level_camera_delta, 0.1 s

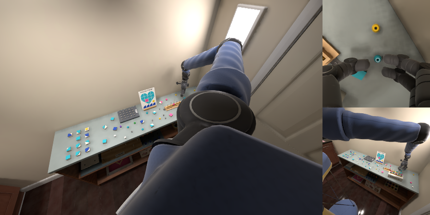R 240 846 955, 0 100 0, 28 0 96, 24, tips 0 -24 159, 15 22 160, -15 22 160. Base. Head -58 48. Camera 879, 0 75 66, 100 0 0

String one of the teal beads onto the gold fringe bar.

R500502501500500500499t500500500i500500500m500500500 B500500500
